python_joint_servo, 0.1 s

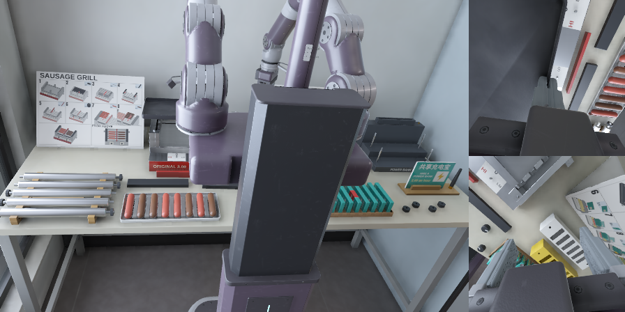R joints -15 37 10 96 0 37 -44, 475 -75 1100, 1 0 -100, 87 -50 1, 94. L joints 1 42 11 105 0 23 -90, 449 195 1030, -1 0 -100, -100 -1 1, 3. Torso joints 884. Base. Camera -726 242 1610, 83 -16 -53, -12 -99 10
right.servo_j([-0.269, 0.640, 0.172, 1.678, -0.006, 0.641, -0.774])
right.gripper.move(0.094)
left.servo_j([0.015, 0.734, 0.195, 1.827, 0.000, 0.393, -1.573])
left.gripper.move(0.003)
torso.move(0.884)
base.move(0.000, 0.000, 0.000)

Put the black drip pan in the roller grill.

right.servo_j([-0.269, 0.607, 0.253, 1.629, -0.005, 0.643, -0.775])
left.servo_j([-0.098, 0.853, 0.107, 1.809, 0.009, 0.365, -1.472])
left.gripper.move(0.000)
torso.move(0.887)
